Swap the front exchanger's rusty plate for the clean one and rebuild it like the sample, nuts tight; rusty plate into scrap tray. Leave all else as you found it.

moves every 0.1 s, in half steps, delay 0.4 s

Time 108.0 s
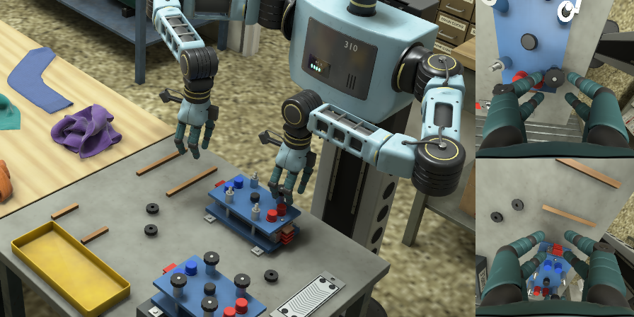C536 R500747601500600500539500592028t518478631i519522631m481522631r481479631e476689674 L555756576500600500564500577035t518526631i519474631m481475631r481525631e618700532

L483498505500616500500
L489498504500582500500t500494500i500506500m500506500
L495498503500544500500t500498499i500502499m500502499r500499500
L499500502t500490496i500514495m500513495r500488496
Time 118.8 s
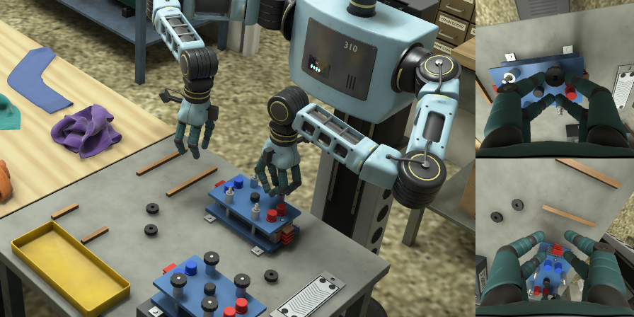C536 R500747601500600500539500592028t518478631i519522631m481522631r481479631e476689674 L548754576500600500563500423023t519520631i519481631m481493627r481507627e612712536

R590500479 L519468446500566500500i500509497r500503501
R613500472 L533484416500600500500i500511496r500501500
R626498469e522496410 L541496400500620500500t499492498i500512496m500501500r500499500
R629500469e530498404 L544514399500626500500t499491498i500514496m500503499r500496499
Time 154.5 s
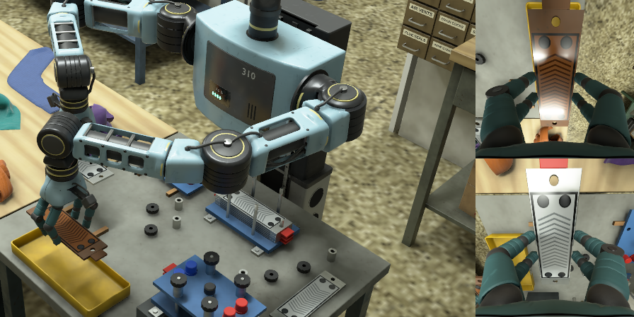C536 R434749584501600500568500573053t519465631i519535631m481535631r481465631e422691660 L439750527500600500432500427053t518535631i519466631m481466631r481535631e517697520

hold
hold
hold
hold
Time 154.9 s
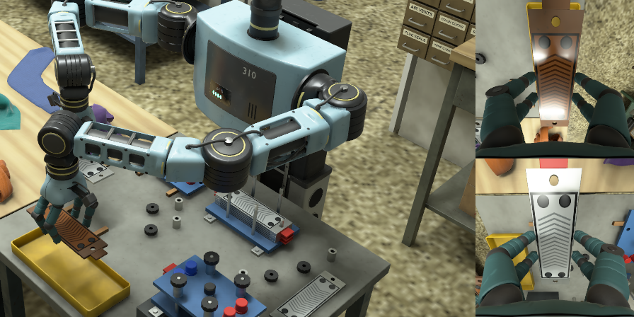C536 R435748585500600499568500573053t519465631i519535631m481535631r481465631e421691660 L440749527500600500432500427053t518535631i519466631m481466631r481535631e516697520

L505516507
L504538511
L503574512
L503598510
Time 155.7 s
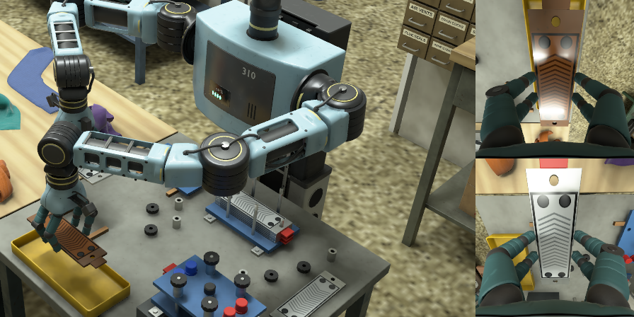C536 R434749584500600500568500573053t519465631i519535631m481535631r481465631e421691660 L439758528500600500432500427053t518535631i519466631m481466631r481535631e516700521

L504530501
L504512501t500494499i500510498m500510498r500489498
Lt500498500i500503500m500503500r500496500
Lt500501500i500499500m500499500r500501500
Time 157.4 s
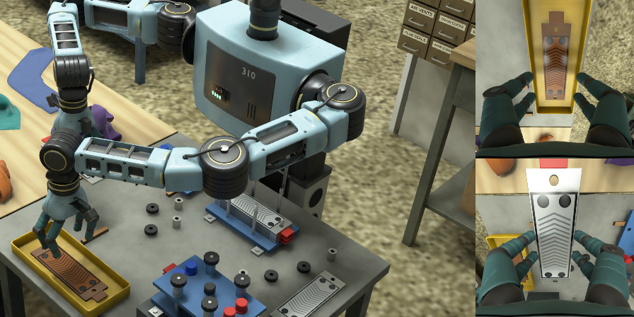C536 R434749584500600500568500573053t519465631i519535631m481535631r481465631e421691660 L439760529500600500432500426062t518540631i519461631m481461631r481539631e516701521

hold
hold
B497501500
B489502500
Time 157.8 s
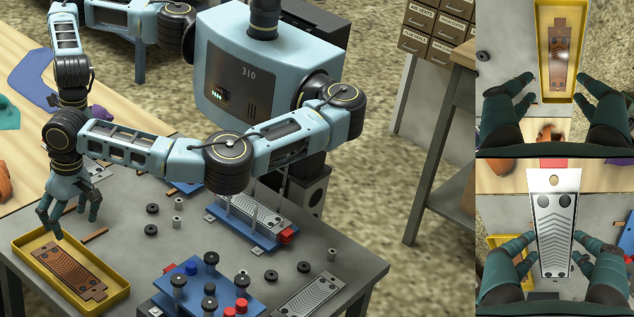C536 R434749584500600500568500573053t519465631i519535631m481535631r481465631e421691660 L441749531500600500432500426063t518540631i519461631m481461631r481539631e517697518

B477505500
B465507500
B455510500
B447511500
B441512500
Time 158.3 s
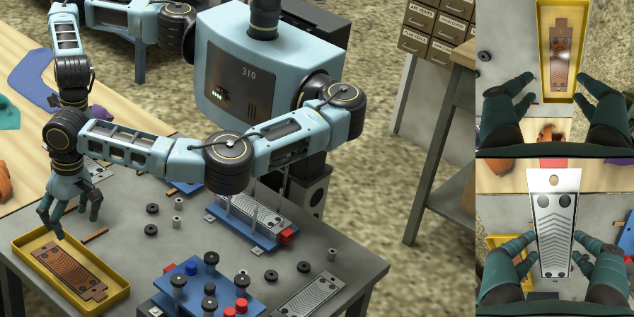C536 R435749585501600500568500573053t519465631i519535631m481535631r481465631e423691661 L442749531501600500432500426063t518540631i519461631m481461631r481539631e519697520

B438513500
B437514500
B438513500
B442512500
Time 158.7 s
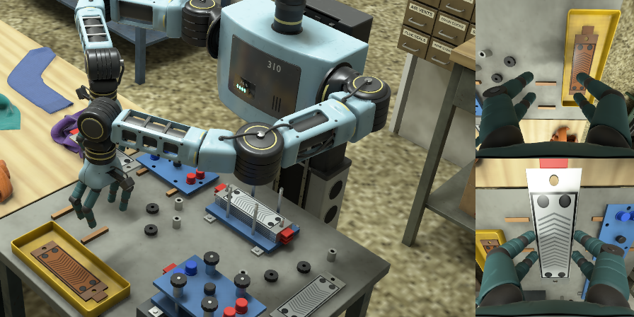C536 R449749594500600500568500573053t519465631i519535631m481535631r481465631e438691672 L455749541500600500432500426063t518540631i519461631m481461631r481539631e534697530

B449511500
B457509500
B466507500
B478505500
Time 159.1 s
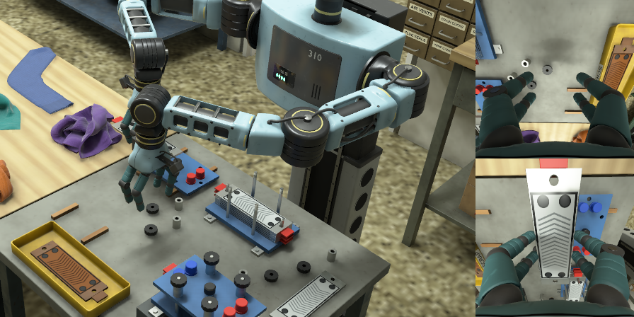C536 R474749612500600500568500573053t519465631i519535631m481535631r481465631e461691688 L481749559500600500432500426063t518540631i519461631m481461631r481539631e557697546

B490502500
hold
hold
hold
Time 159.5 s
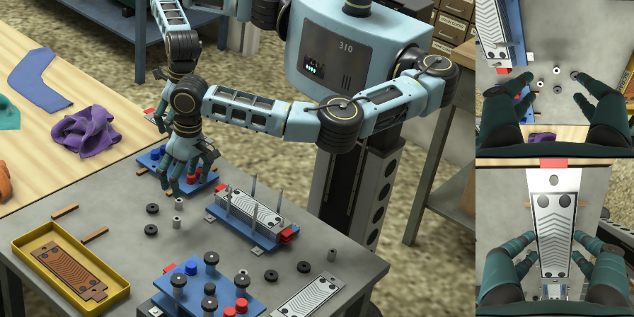C536 R491749624500600499568500573053t519465631i519535631m481535631r481465631e477691699 L497749570500600500433500426063t518540631i519461631m481461631r481539631e573697558

hold
hold
hold
hold
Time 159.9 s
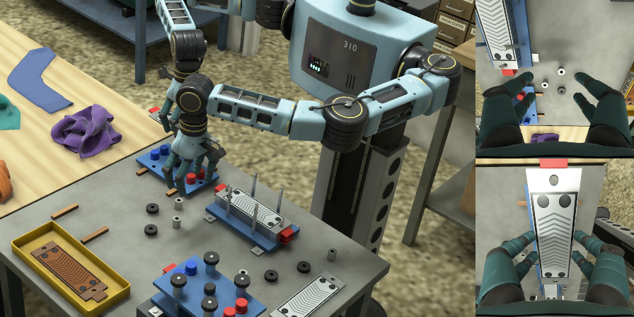C536 R492749625500600500568500573053t519465631i519535631m481535631r481465631e479691700 L499749571500600500432500426063t518540631i519461631m481461631r481539631e575697560

hold
Li500499500m500499500r500501500
Lt500506501i500493501m500493501r500506501
Lt500516502i500484502m500484502r500516502
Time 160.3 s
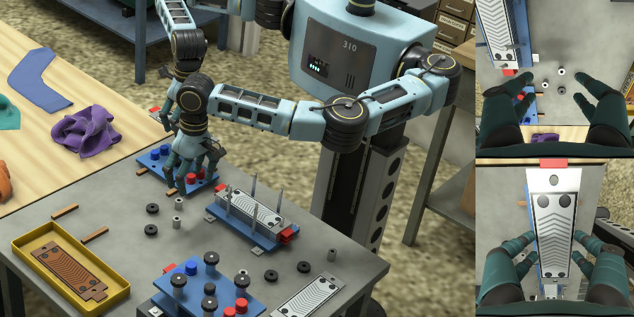C536 R493749625500600500568500573053t519465631i519535631m481535631r481465631e479691700 L499749572500600500432500426063t518540631i519461631m481461631r481539631e575697559

Lt500522500i500477500m500477500r500523500
Lt500520499i500479499m500479499r500521499
Lr500514498
hold
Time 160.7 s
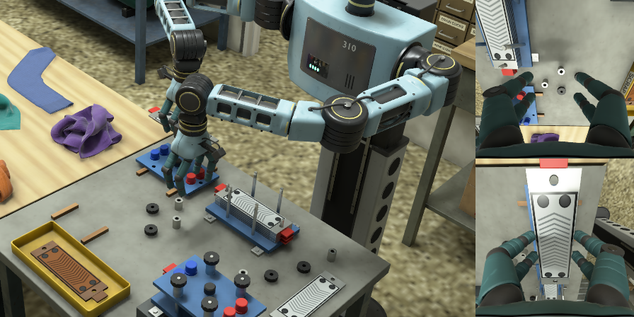C536 R492749625500600500568500573053t519465631i519535631m481535631r481465631e479691700 L499749572500600500432500426065t518541631i519460631m481460631r481540631e575697559

hold
hold
L520498488500510500500t501491500i500509500m500510500r500490500
L538498474500522500500t501488500i500512500m500512500r500488500
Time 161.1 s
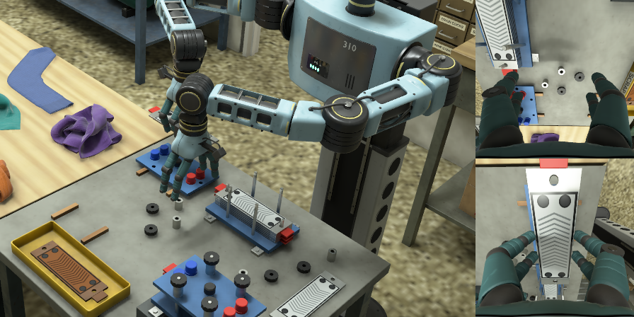C536 R492749625500600500568500573053t519465631i519535631m481535631r481465631e479691700 L499749572500600500432500426112t518564632i519436632m481437632r481563632e575697559

L566498452500540500500m500511500r500488500
L586498436502552501500t500490499i500510499m500510499r500489499
L601498424502562501500t500490500i500510500m500511500r500489500
L606498420500566500500t500489496i500511498m500511497r500489495
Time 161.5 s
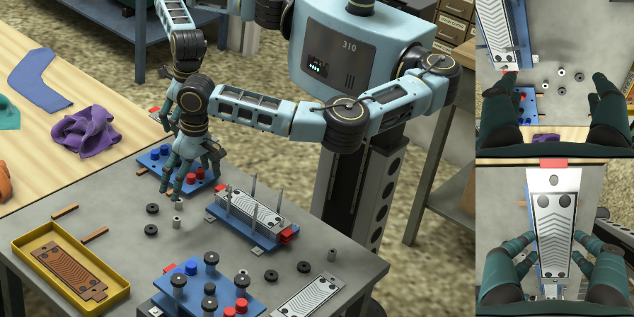C536 R492749625500600500568500573053t519465631i519535631m481535631r481465631e479691700 L500749571500600500430500428107t518561632i519438632m481438632r481561632e575697559

L607500419498568499500t500495498i500505499m500504499r500498500
L607500419500568497500t500494500i500509500m500509500r500491500
L607500419501570498500t500498498i500504498m500503498r500498499
L608498417501570498500t500496500i500507500m500507500r500492499
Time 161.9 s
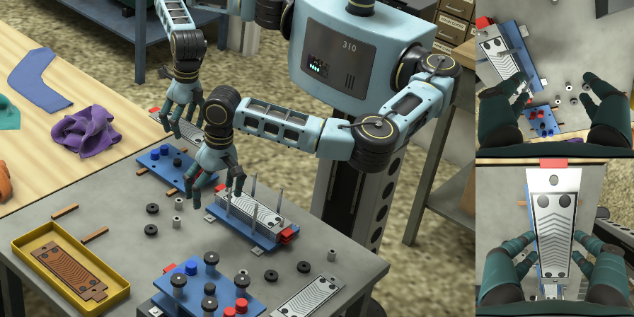C536 R492749625500600500568500573053t519465631i519535631m481535631r481465631e479691700 L515749559499600500411499454081t519548631i519451631m481452631r481548631e588698546

L608498417500568500500t500500496i500501495m500500495r500500495
L608500417498568499500t500499500i500502500m500502500r500498500
L607502419500568497500t500501497i500498496m500498496r500502497
L606508420500568497500m500499498
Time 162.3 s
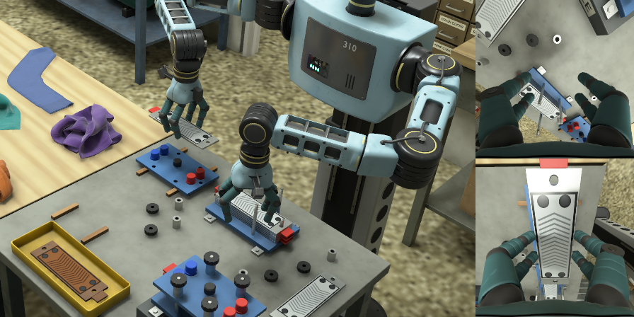C536 R492749625501600500568500573053t519465631i519535631m481535631r481465631e479691701 L533749545499600500400499494066t519541629i519459630m481459630r481541630e607698535

L602522422501568498500
L593542431500564500500m500499499
L566572452498550499500
L535596474498532499500
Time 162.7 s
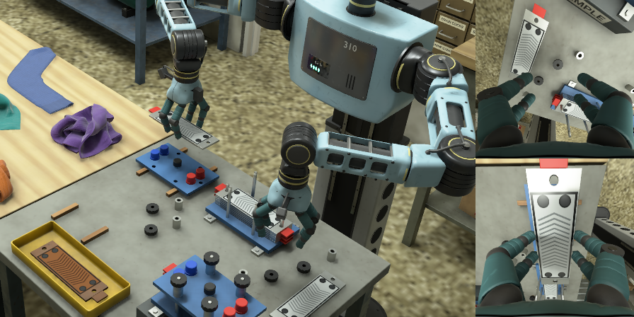C536 R493749625500600500568500573053t519465631i519535631m481535631r481465631e479691701 L551749531499600500406499535064t519540627i519460628m481460627r481540627e626698531

L515594491
L503574500
L502542501
L500518503499500502500
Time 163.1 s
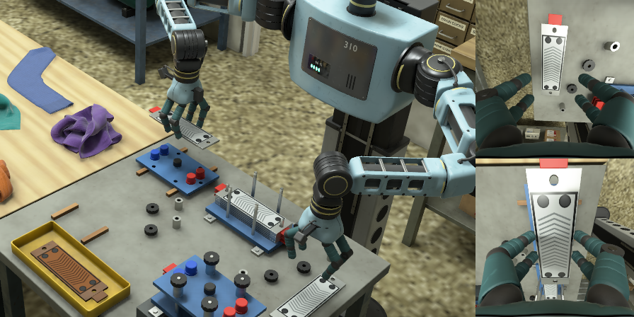C536 R493749625500600500568500573053t519465631i519535631m481535631r481465631e479691701 L566758520500600500424499565066t519541625i519459626m481459626r481541626e641699531

hold
hold
hold
hold
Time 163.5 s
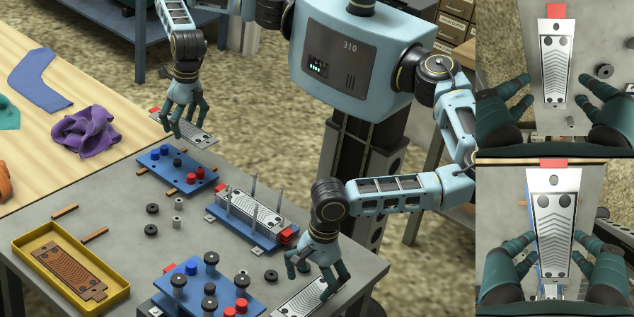C536 R492749625500600500568500573053t519465631i519535631m481535631r481465631e479691700 L567770519500600501427500568066t519541625i519459626m481459626r481541626e641703532

hold
hold
L499496502
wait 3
L502512501
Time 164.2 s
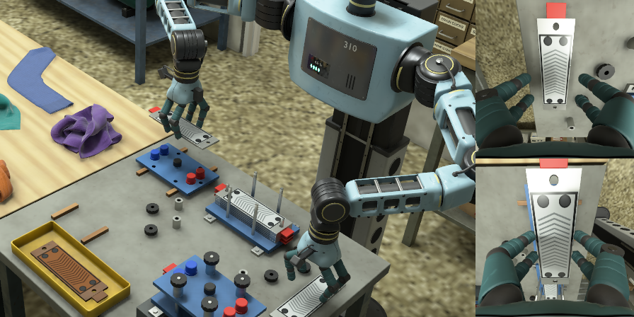C536 R493749625500600500568500573053t519465631i519535631m481535631r481465631e479691700 L566771519500600500427500568066t519541625i519459626m481459626r481541626e641703532

L502526501
L502544501
L503552502500502500500
L503548502
L502536501
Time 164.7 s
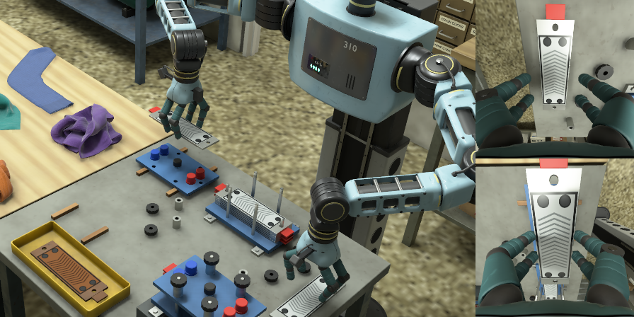C536 R493749625500600500568500573053t519465631i519535631m481535631r481465631e479691700 L566771519500600500427500568066t519541625i519459626m481459626r481541626e641703532

L502524501
L502516501t500496495i500506492m500506492r500495492
L502516501t500494492
L502518501t500494493i500507493m500507493r500494493
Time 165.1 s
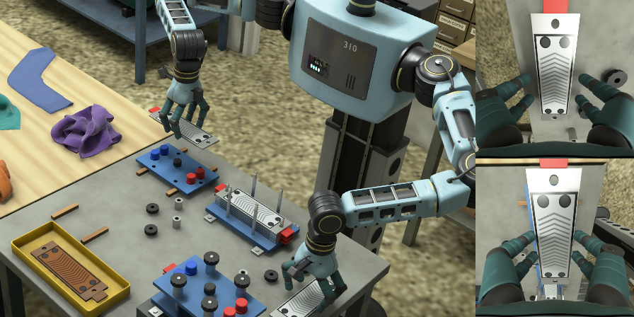C536 R492749625500600500568500573053t519465631i519535631m481535631r481465631e479691700 L566779519500600500427500568066t519541625i519459626m481459626r481541626e640706533

Lt500493494i500506494m500506494r500494494
Lt500493494i500508494m500507494r500492494
Lt499500500i500501500m500502499r500498499
Lt500500501i500503500m500502500r500497500
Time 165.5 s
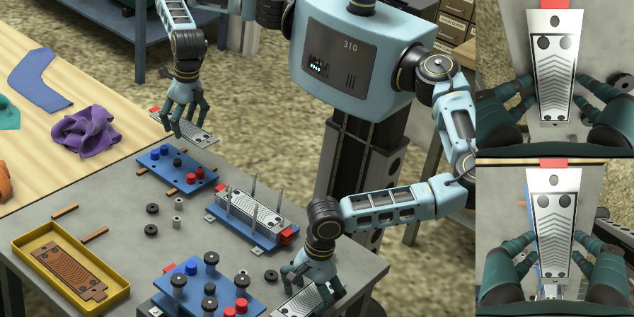C536 R493749625500600500568500573053t519465631i519535631m481535631r481465631e479691700 L566782519500600500427500569060t519539621i519463621m481463621r481537621e639707533

Lt500496499i500507498m500507498r500493498
hold
hold
hold
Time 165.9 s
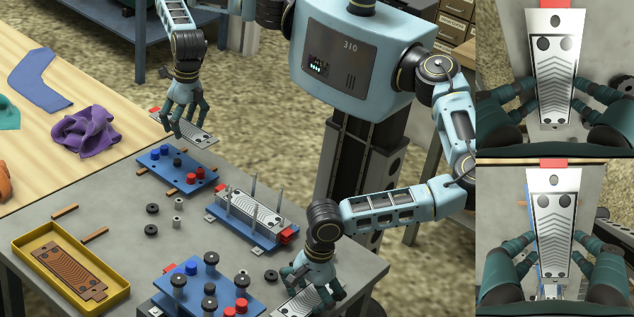C536 R493749625500600500568500573053t519465631i519535631m481535631r481465631e479691700 L566783519500600500427500568047t518532615i519468615m481469615r481532615e639708533

L503496502m500504499r500496499
L503484502
L502466501
L502444501
L502416501
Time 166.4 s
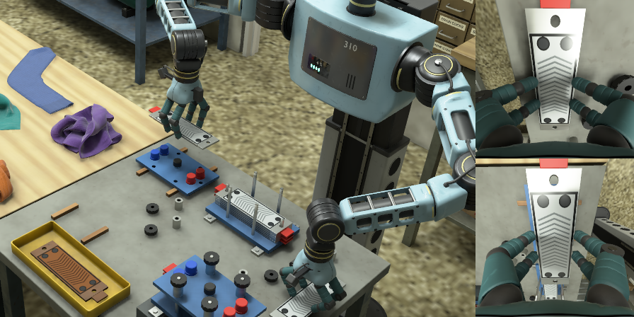C536 R493749625500600500568500573053t519465631i519535631m481535631r481465631e479691700 L566783519500600500427500568042t519529614i519471615m481471614r481529614e639708533

L502390501
L502372501e508456493
L499366504500498500500e501452493
L492378519501486498500
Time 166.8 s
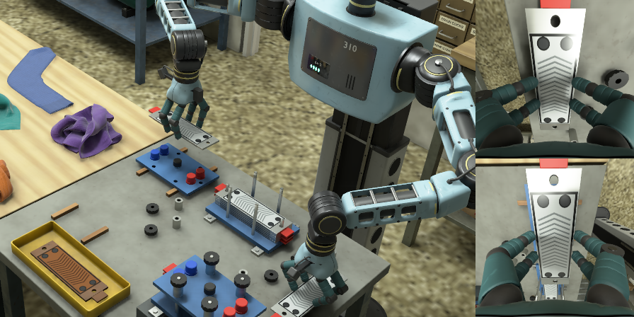C536 R492749625500600500568500573053t519465631i519535631m481535631r481465631e479691700 L566777519500600500427500569042t519529614i519471615m481471614r481529615e640706533

L481396541501468498500
L466430572501444498500
L452462600500424500500
L443486618500412500500
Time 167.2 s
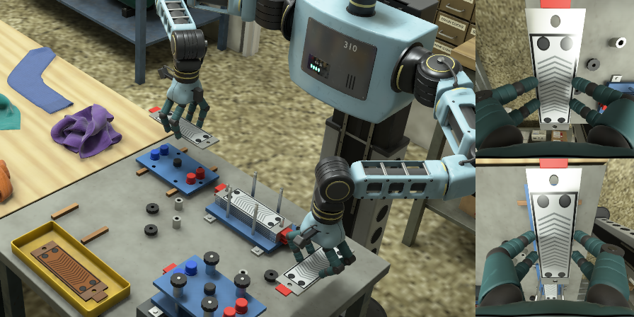C536 R493749625500600500568500573053t519465631i519535631m481535631r481465631e479691700 L566755519499600500427500568042t519529614i519471615m481471614r481529615e642699532

L441494624501408498500
L441496627501406498500
L442498625502406501500
L442498625502404501500
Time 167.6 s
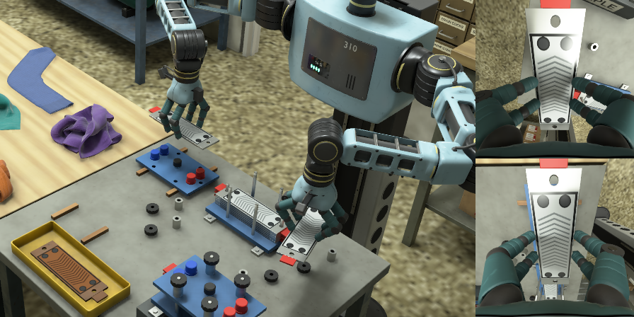C536 R493749625500600500568500573053t519465631i519535631m481535631r481465631e479691700 L559744532500600500408500539042t519529614i519471615m481471614r481529615e637695531

L442500622502404501500
L442506622502406501500e399502528
L445518615502412501500e404508534
L463554580502438501500
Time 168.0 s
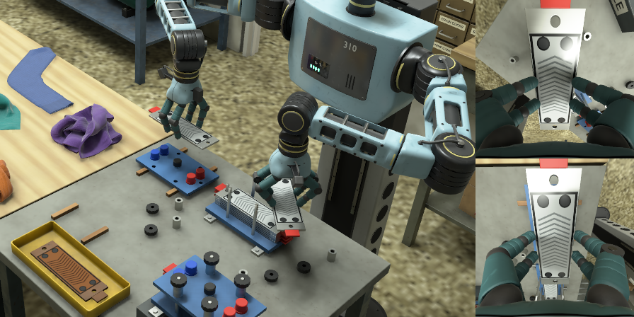C536 R492749625500600500568500573053t519465631i519535631m481535631r481465631e479691700 L549743554500600499401500483042t519529614i519471615m481471614r481529615e623697531

L482588542502466501500
L499596512
L504578501
L505548497
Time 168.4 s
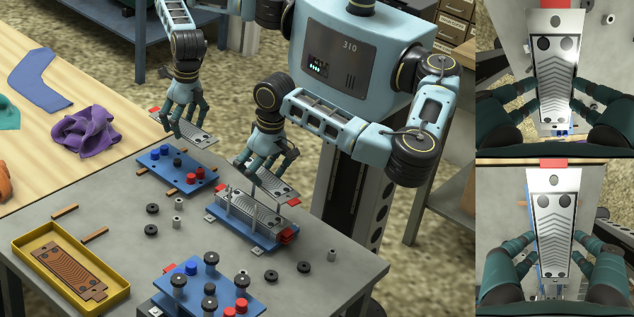C536 R492749625500600500568500573053t519465631i519535631m481535631r481465631e479691700 L538746574500600500425500434042t519529614i519471615m481471614r481529615e606698535

hold
L503504500500500500500
hold
L503498500
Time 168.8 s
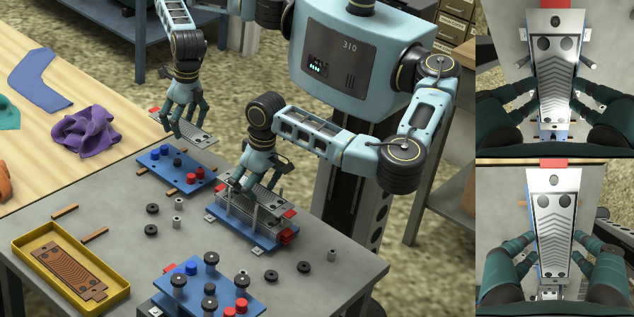C536 R492749625500600500568500573053t519465631i519535631m481535631r481465631e479691700 L537761577500600500432500427042t519529614i519471615m481471614r481529615e602705538

L503500500
L503506500
L504514498499500502500
L504518498
L504520498
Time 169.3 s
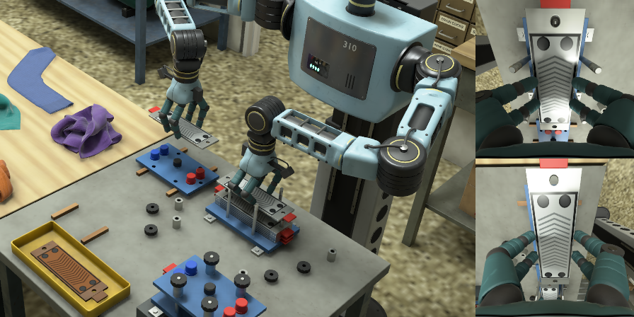C536 R492749625500600500568500573053t519465631i519535631m481535631r481465631e479691701 L537762577500600500432500427042t519529614i519471615m481471614r481529615e603706538

L503522500
L503522500
L502522501
L502522501
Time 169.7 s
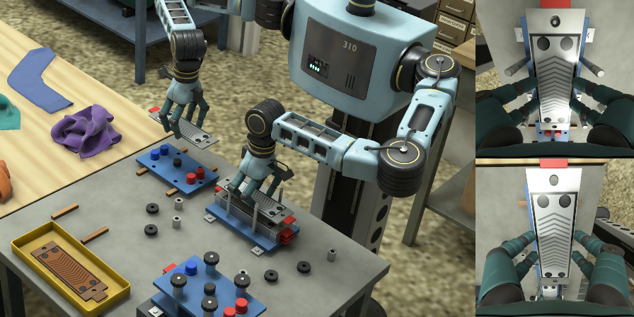C536 R492749625500600500568500573053t519465631i519535631m481535631r481465631e479691701 L537764577500600500432500427042t519529614i519471615m481471614r481529615e603707538

L504516501
hold
hold
L503500500
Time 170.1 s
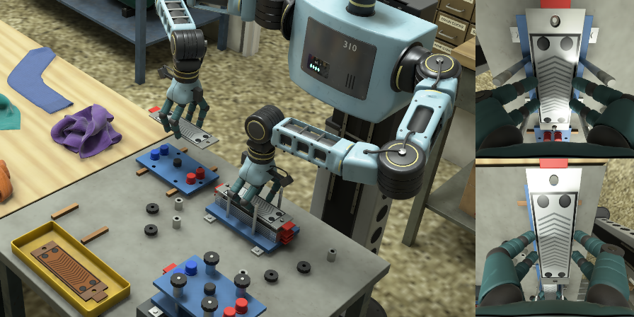C536 R492749625500600500568500573053t519465631i519535631m481535631r481465631e479691700 L537768577500600500432500427042t519529614i519471615m481471614r481529615e603709539

hold
Lt500498500i500503499m500503499r500497499
Lt500499500i500501500m500501500r500499500
L502498501t500502502i500498502m500498502r500502502
L502496501t500506504i500494504m500494504r500506504
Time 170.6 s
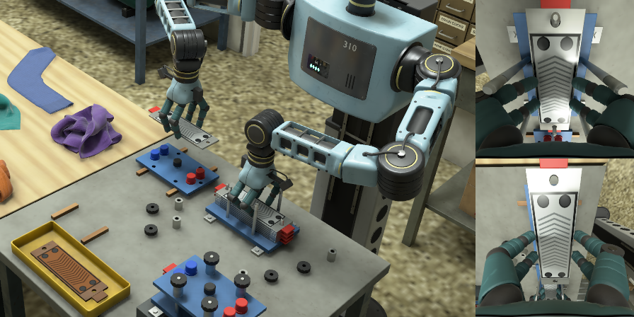C536 R492749625500600500568500573053t519465631i519535631m481535631r481465631e479691700 L537770577500600500432500427042t519529614i519471614m481471614r481529615e603709539

Lt500508508i500492508m500492508r500508508
L503496500t500512513i500487513m500487513r500513513
L503494500t500508509i500487512r500512512
L503480500i500493507m500494506r500507507
L503460500i500499501m500499501r500501501
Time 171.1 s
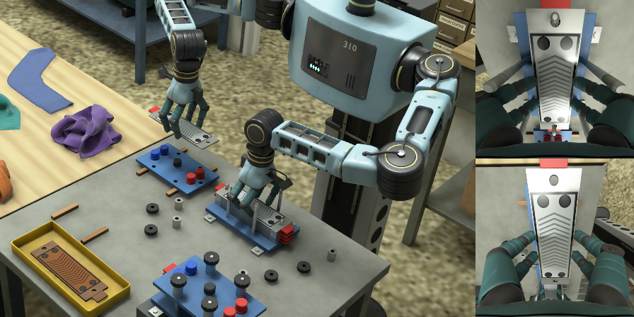C536 R492749625500600500568500573053t519465631i519535631m481535631r481465631e479691700 L537770577500600500432500427045t519531616i519470616m481470616r481531616e603709539

L503428500i500502499r500498499
R506498499 L504402501
R517496485 L507388495500498500500r500499499
R533494468 L514392486501496498500
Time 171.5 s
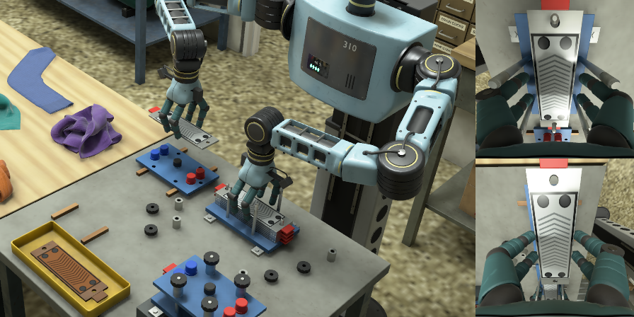C536 R492749625500600500568500573053t519465631i519535631m481535631r481465631e479691700 L537769577500600500432500427070t519542628i519456629m481457628r481544629e603709539

R556490442 L533426455501490498500
R576488420 L555462424501482498500
R589486407 L568492401500476500500
R595484402 L574504393500474500500
